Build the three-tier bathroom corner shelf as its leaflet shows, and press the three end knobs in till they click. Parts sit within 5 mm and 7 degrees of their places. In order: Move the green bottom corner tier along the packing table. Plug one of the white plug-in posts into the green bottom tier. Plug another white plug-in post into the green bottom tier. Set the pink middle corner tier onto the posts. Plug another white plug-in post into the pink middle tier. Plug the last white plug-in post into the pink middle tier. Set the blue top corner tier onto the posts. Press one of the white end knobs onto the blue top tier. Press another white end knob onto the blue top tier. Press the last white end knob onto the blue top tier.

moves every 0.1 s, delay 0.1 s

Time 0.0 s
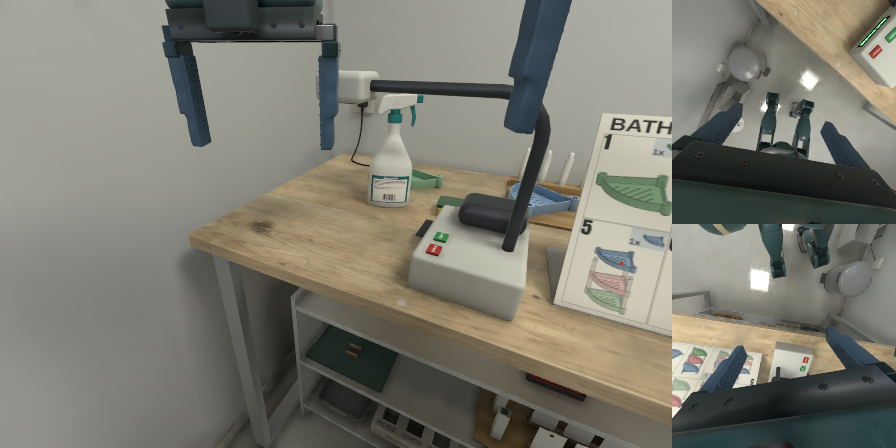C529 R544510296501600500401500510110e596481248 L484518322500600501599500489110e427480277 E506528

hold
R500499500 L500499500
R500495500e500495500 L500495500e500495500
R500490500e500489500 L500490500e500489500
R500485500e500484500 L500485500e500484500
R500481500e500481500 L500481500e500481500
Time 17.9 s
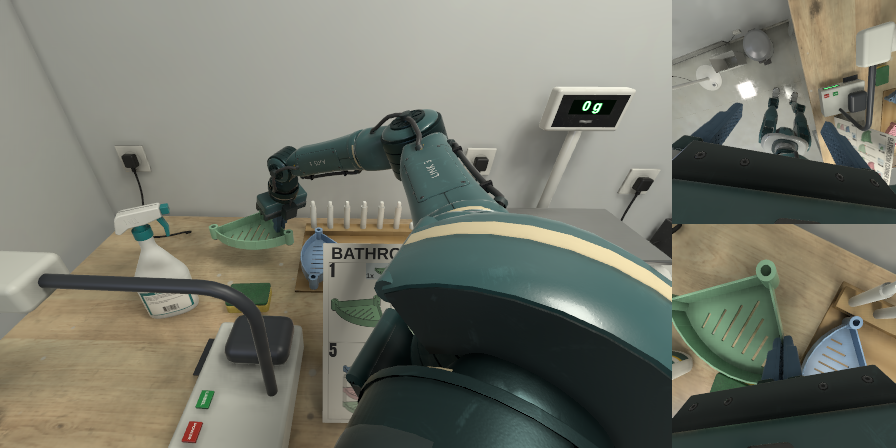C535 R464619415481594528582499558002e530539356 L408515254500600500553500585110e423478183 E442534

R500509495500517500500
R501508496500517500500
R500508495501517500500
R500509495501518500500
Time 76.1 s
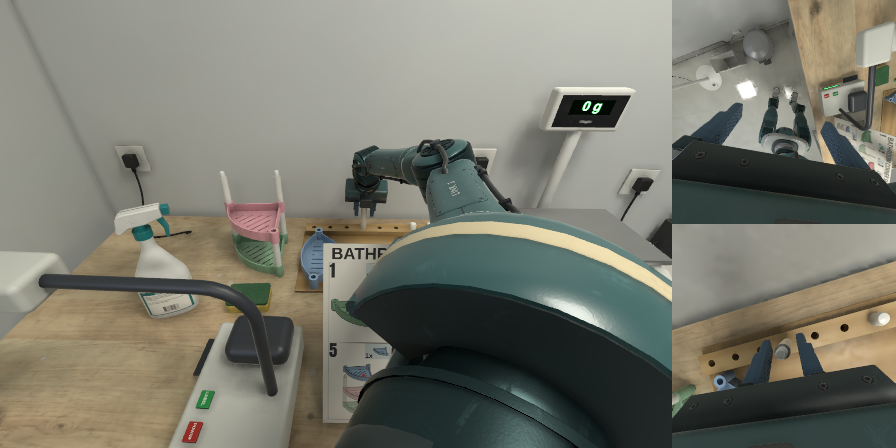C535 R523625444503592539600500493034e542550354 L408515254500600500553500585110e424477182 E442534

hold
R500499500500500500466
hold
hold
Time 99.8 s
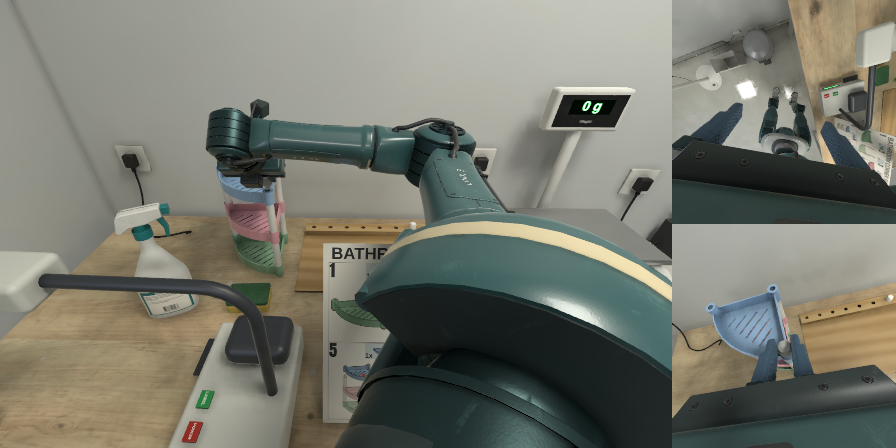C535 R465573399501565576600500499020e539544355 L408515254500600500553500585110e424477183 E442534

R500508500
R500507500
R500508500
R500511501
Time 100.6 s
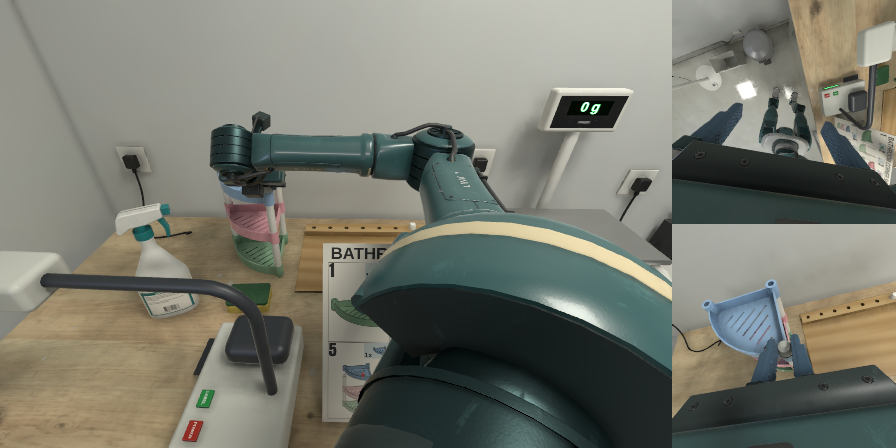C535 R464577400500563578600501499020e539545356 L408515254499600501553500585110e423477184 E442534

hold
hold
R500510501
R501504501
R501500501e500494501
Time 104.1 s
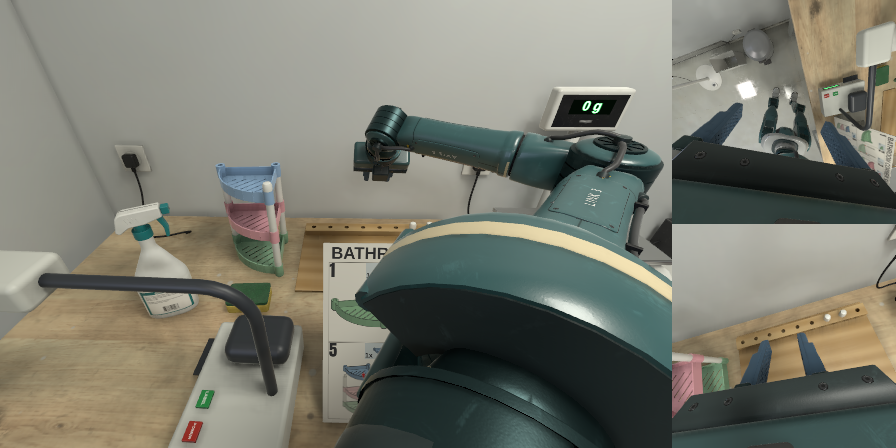C535 R531585420506573568600500491038e583541332 L408515254500600500553500585110e424477183 E442534

R540534517503508499500
R539535516503507499500
R537537516503507500500
R537538516502508500500
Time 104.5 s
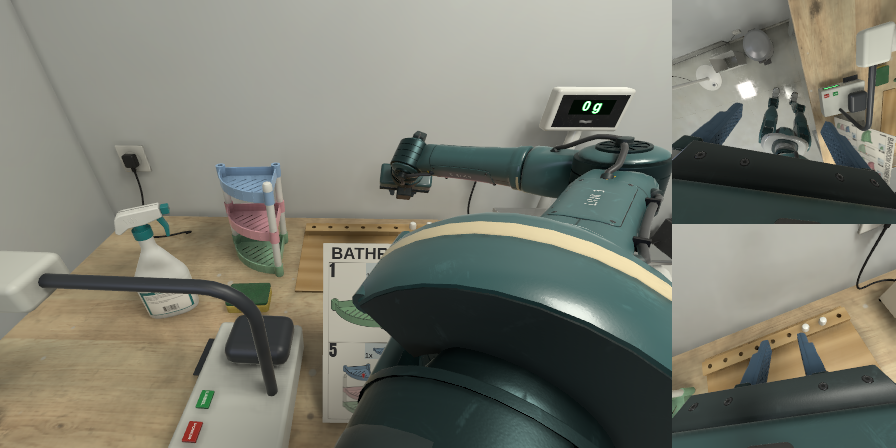C535 R548600427515570570598499480038e583541332 L408515254500600500553500585110e424477183 E442534

R535537516502507499500
R534537516503507499500
R532535515503507499500
R527529512502506499500
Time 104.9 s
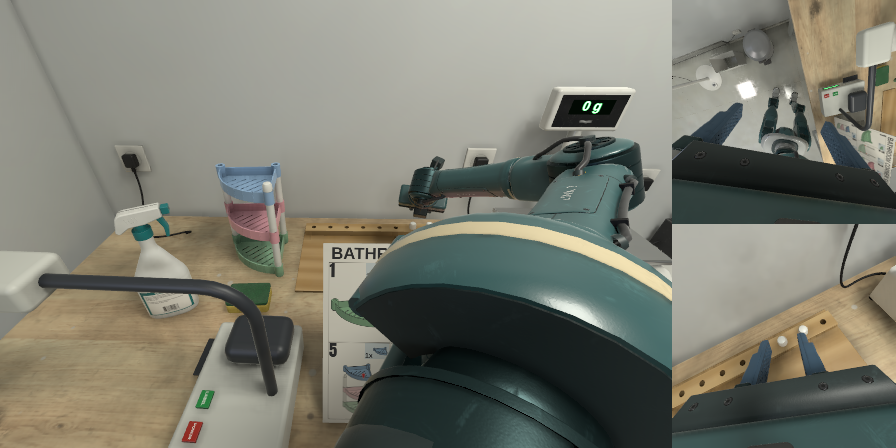C535 R564617434523568570595500469038e577542338 L408515254500600500553500585110e424477183 E442534

R518520508502504500500
R509510504
hold
hold
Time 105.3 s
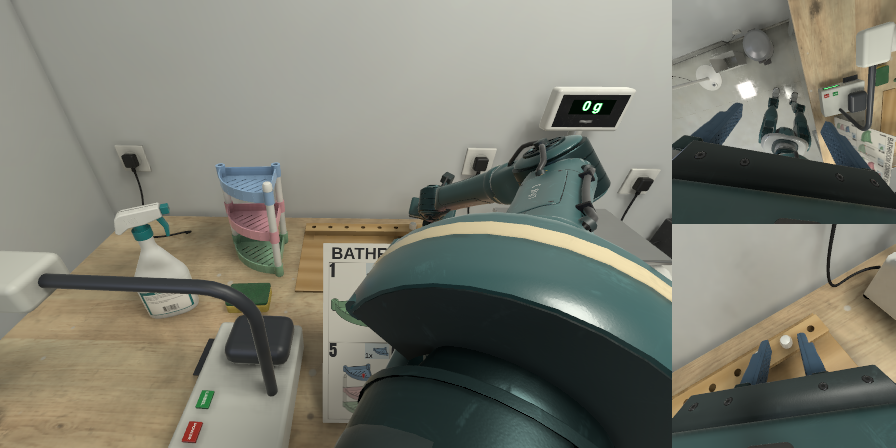C535 R571624437526566570594500465038e573544341 L408515254500600500553500585110e424477183 E442534

hold
R502508505
R504517510
R503520512
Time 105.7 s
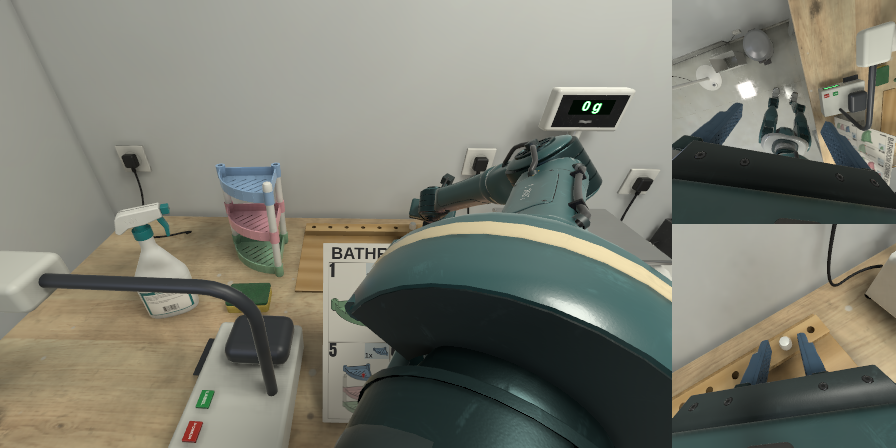C535 R572628439526566570593500464038e569545344 L408515254500600500553500585110e424477183 E442534

R503518512
R502511507
hold
hold
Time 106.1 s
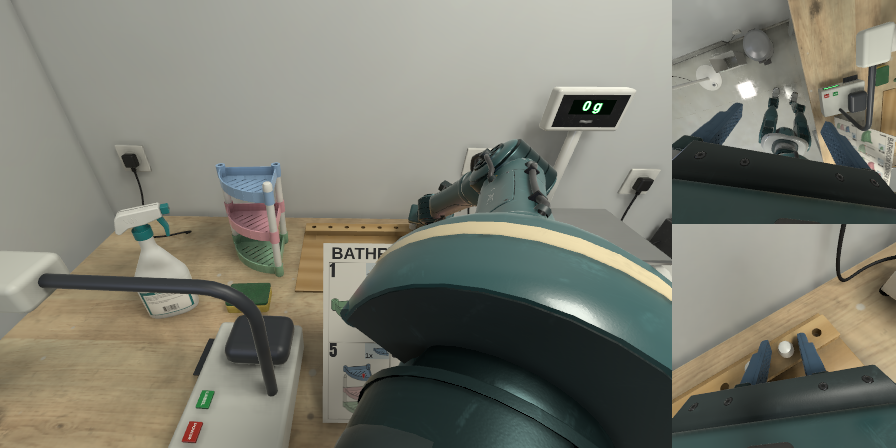C535 R573633442526567570593500464038e562548347 L408515254500600500553500585110e424477183 E442534

R500499499500500499463
R500500500
hold
hold
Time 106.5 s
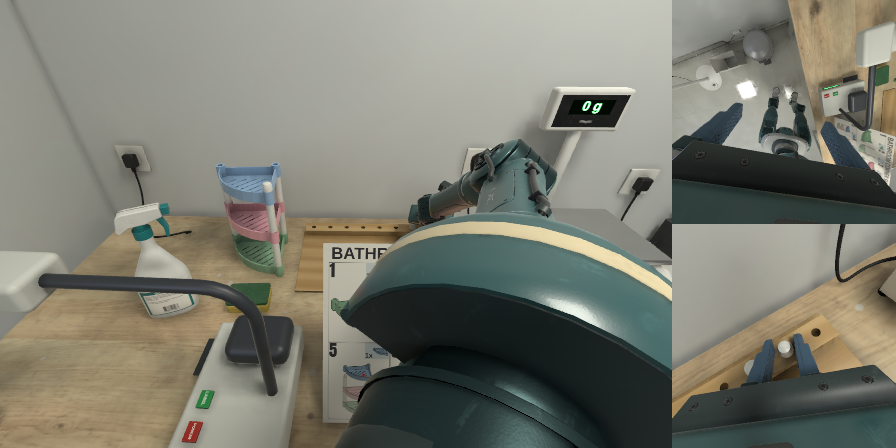C535 R573633442527566570593499464021e562547347 L408515254500600500553500585110e424477183 E442534

hold
hold
R500498500
R500490500
R498480499
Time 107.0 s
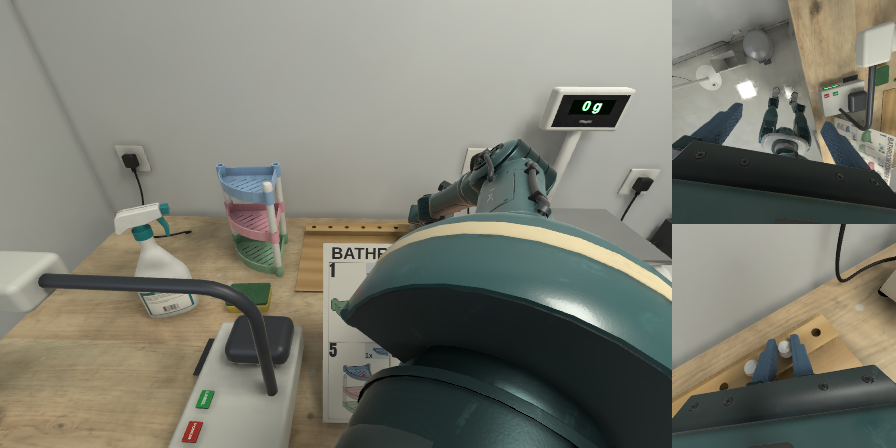C535 R573632442527566570593499465019e564547347 L408515254500600500553500585110e424477183 E442534

R490472497
R480467496500501501500
R472463495
R468460495
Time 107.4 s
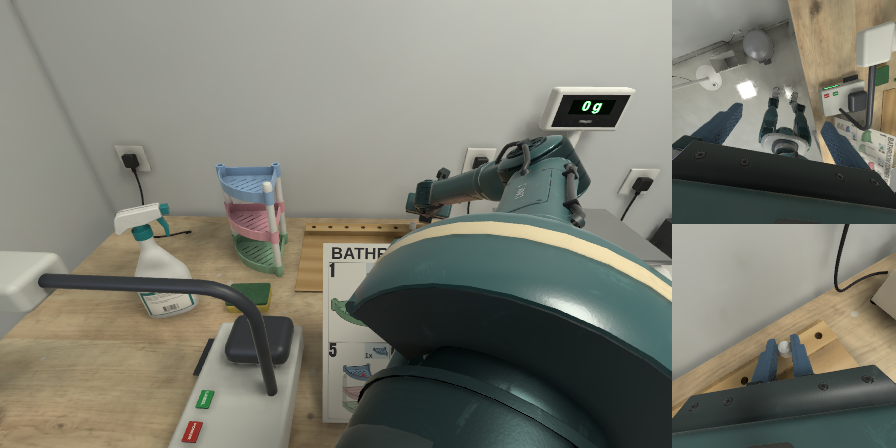C535 R567619441527566570593500464019e572544341 L408515254500600500553500585110e424477183 E442534

R466458494
R465458494
R464460494
R462462494
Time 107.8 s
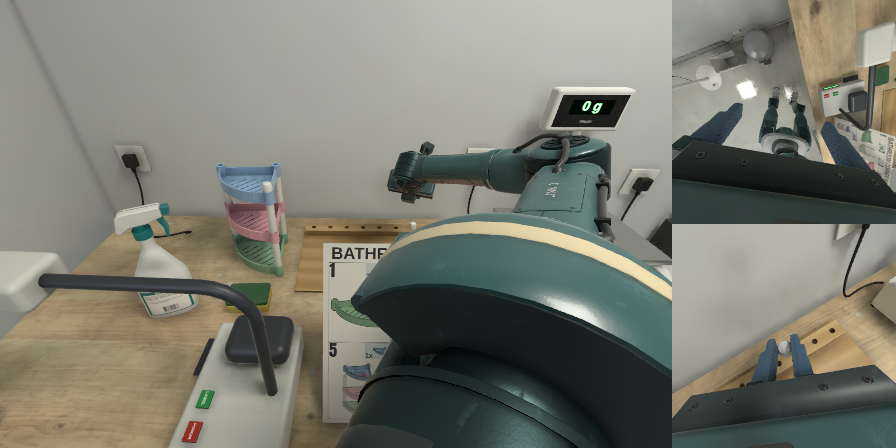C535 R552601439527566570593500464019e575542340 L408515254500600500553500585110e424477183 E442534

R460464494
R458466494501500500500
R456469493501499499500
R454472493501497499500
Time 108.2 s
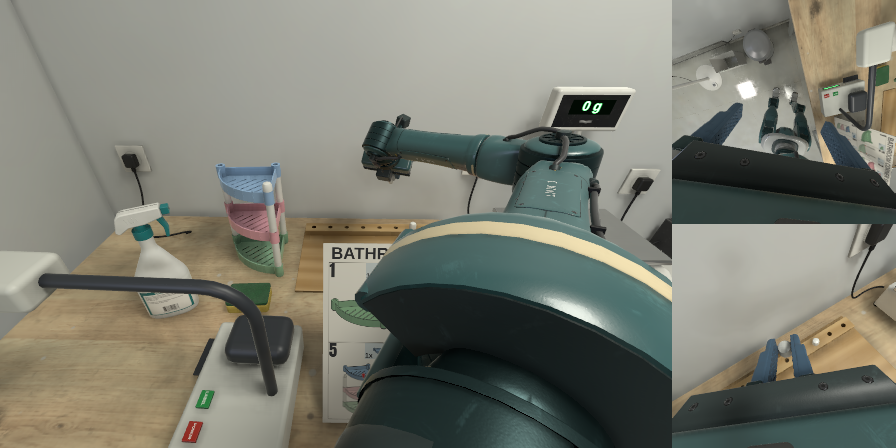C535 R534585436527565571593500464019e569542343 L408515254500600500553500585110e424477183 E442534

R451475493501496500500
R450478493501496500500
R449481493500496500500
R447484493500496500500
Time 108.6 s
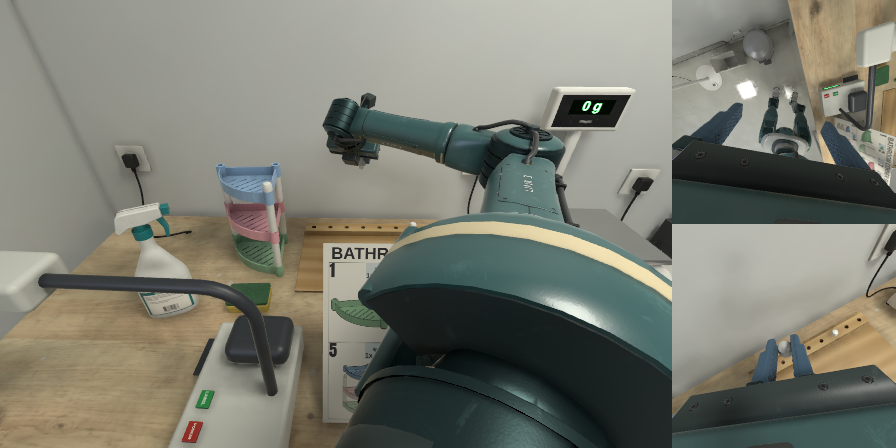C535 R513574433524564573595500469019e559542349 L408515254500600500553500585110e424477183 E442534

R446488493501496499500
R446491494501496499500e463495512 Le500500500
R446494494500498500500
R447496494499501501500
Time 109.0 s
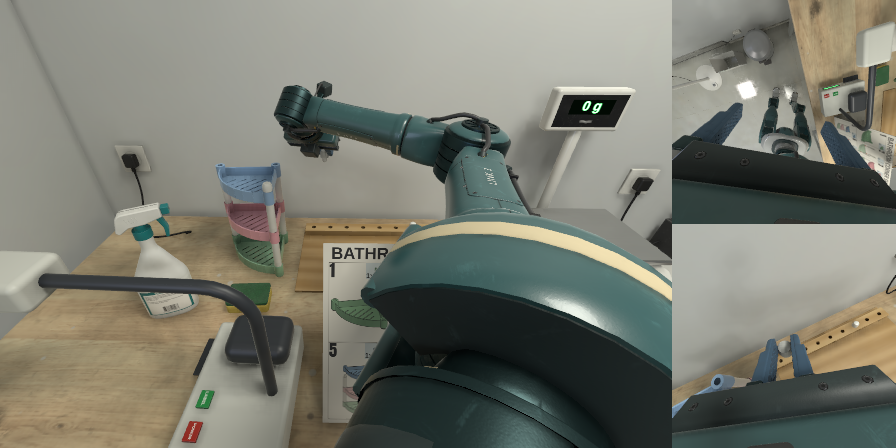C535 R489569430520563575597500474019e542540355 L408515254500600500553500585110e424477183 E442534

R447501494499502501500
R450503494499503500500
R460503495499502500500
R471502497
